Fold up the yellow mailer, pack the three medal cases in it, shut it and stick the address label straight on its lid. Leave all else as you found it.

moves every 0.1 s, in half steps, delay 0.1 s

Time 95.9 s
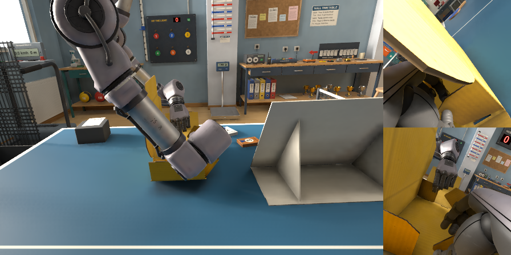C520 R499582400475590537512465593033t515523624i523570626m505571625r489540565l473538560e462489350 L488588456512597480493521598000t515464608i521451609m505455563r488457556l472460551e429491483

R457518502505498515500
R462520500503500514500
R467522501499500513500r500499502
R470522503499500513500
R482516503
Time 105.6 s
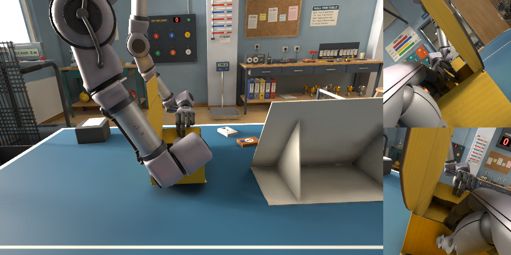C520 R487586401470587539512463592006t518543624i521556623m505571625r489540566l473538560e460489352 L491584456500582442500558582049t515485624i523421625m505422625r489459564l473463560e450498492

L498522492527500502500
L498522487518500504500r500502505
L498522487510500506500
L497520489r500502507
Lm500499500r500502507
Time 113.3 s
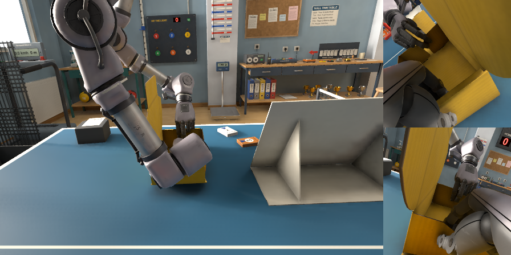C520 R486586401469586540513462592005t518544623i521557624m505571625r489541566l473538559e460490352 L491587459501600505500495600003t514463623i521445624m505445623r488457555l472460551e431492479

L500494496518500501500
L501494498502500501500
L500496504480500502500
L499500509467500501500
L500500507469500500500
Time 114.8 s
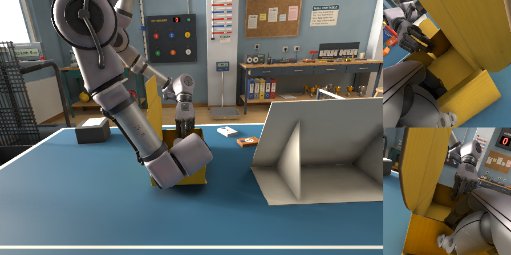C520 R486586400469586540513463592005t518544623i521557624m505571625r489540566l473538559e460489352 L491587459501600495501505600003t514464623i521445624m505445623r488456557l472460550e433492482

L500538504498496503500
L498538503506496506500
L499538502516498505500
L498538499522498506500
L497536501515496507500
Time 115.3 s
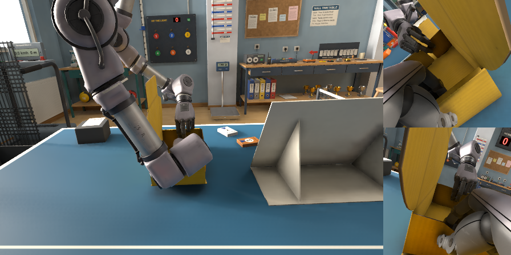C520 R486586401469586540513462592005t518544623i521557624m505571625r489540566l473538559e461490352 L491588459503600498502501600003t515463623i521445624m505445623r488456556l472460550e432492481

L499534502
hold
hold
hold
hold
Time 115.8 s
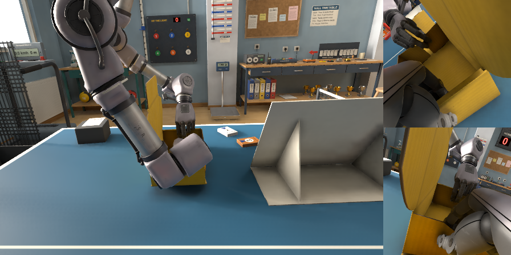C520 R487586401469586540513462592005t518544623i521558624m505571625r489540566l473538559e460490352 L491588458501600505501495600003t515464623i521446623m505446622r488457554l472460550e432492479

Rt502507497i499491497 L498526503507506504500
Rt500501500i500498500 L497520501512510503500t505466483i499513494m500511495
Rt500499500i500501500 L499514497515512502500t505468484i499513494
Rm500501500 L499510497513514501500t505468485i499512495
Rt500498500i500500499m500502500 L499508497509510501500t505469485m500510495
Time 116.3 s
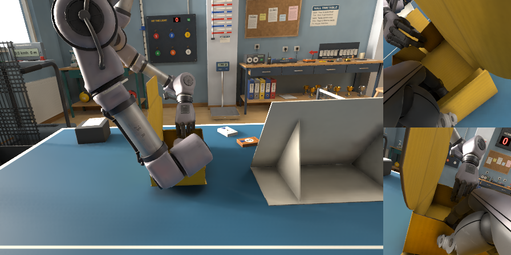C520 R486586401469586540513463592006t518544623i522559625m505571625r489540566l473538559e460490352 L491588459502599512506488599003t515464623i521445623m505446622r488457556l472460550e432492476

Rm500502500 Lt504469485
Rt500495500i500503500m500505500
R501502498t499485501i501510501m500507500
R504484498t498479501i501513501m500510500
R508462495497500501500t498481501i501514501m500510500
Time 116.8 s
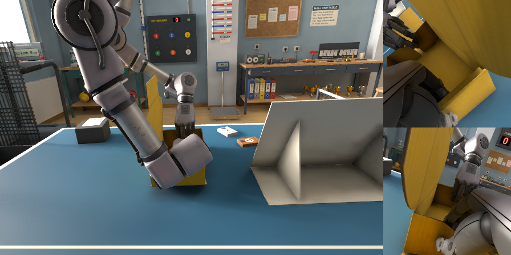C520 R486586401469586539513463592019t518537623i522564624m505576625r489540566l473538559e460490352 L491588458502599516510484598004t515464623i521445623m505446622r488457556l472460550e432492474

R512440488493498493500t498487501i501510501m500508500
R514426478486496484500t499493500i500505500m500504500
R514420466481494477500i500501500m500501500
R512420453481492474500m500498500 Lt503470486i499512495m500509496
R508438432484494476500m500497500
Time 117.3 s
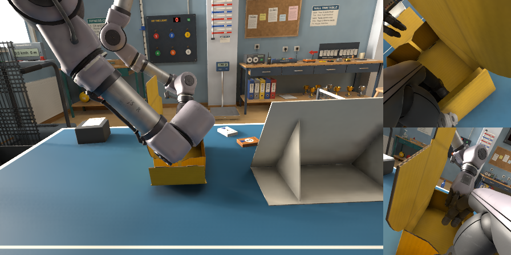C520 R490570396477593530507471596051t515516624i523578625m505587625r489540566l473538559e449479342 L491588458502599516510484598004t515464623i521445623m505446622r488457556l472460550e432492474

R503458410489498479500m500497500
R498480396494500482500m500497500
R494496391498502485500m500497500
R492504390499504486500m500497500
R492504397500504488500m500497500
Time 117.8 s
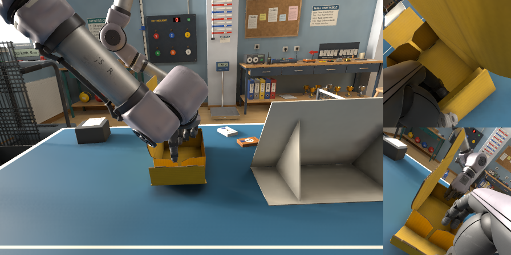C520 R491560372494598521500479598049t515516624i523578625m505582625r489540566l473538559e448461320 L491588458502599516510484598004t515464623i521445623m505446622r488457556l472460550e432492475

R495504431498502492500m500497500
R499504474
hold
R501502498500500500500
hold
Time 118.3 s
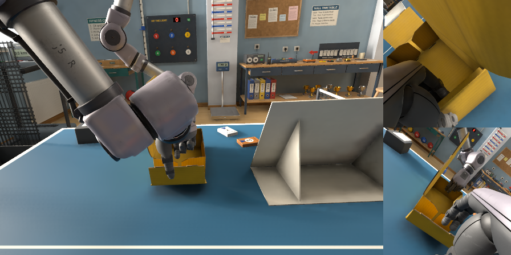C520 R490561358500598521501479598048t515516624i523578625m505579626r489540566l473538559e450455314 L491588458502599516510484598004t515464623i521445623m505446622r488457556l472460550e432492474

hold
R499536509
R500570519
R501582522
R501576514
R501568517 L499510502
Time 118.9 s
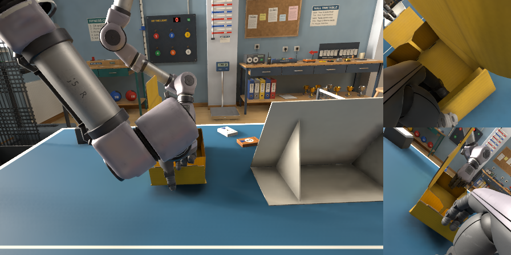C520 R490572361500598521501479598048t515516624i523578625m505579626r489540566l473538559e450466323 L491588458502599516510484598004t515464623i521445623m505446622r488457556l472460550e432492474

R502558524
R501542533
R500526542503500499500
R499498544519500500500
R501476545535500500500
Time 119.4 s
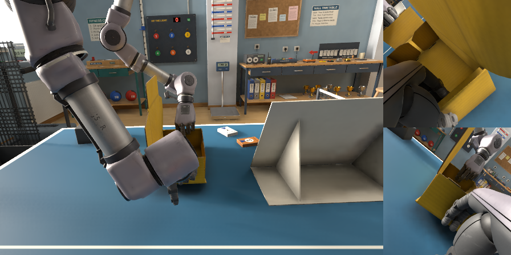C520 R491586369500598522501478598047t515516624i523578625m505578625r489540566l473538559e454478335 L492588458502599516510484598004t515464623i521445623m505446622r488457556l472460550e432492474

R501470548539500501500
R501474548535500500500
R501478552528500501500
R501482557522500499500m500501500
R501488559i500502500
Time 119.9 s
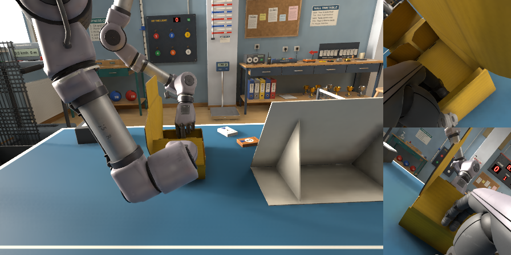C520 R491579383500587550501450587047t515516624i523577625m505578625r489540566l473538559e456482341 L492588458502599516510484598004t515464623i521445623m505446622r488457556l472460550e432492475

R501496557
R500500554 Lt502469486i499511496
R500504549496500500500i500502500
R499510544493500500500i500502500
R499514537492500502500i500501500
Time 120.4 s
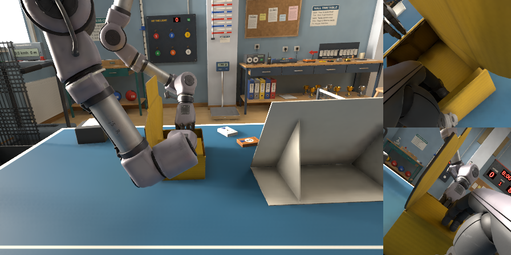C520 R491577398501584553500447584047t515516624i523578625m505577625r489540566l473538559e453484348 L492588458502599516510484598004t515464623i521445624m505446622r488457556l472460550e432492475

R501510522495500501500i500499500
hold
hold
R499510497510500499500
R498518496522502499500
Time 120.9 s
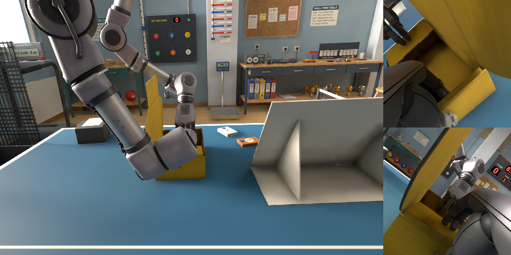C520 R491579402500586550501450586048t515516624i523578625m505579625r489540566l473538559e452485352 L492588458502599516510484598004t515464623i521445624m505446622r488457556l472460550e432492475

R498524499521502501500
R498522503512500500500
R499518509m500499500
R500516512496500500500
R500516512483500501500m500498500
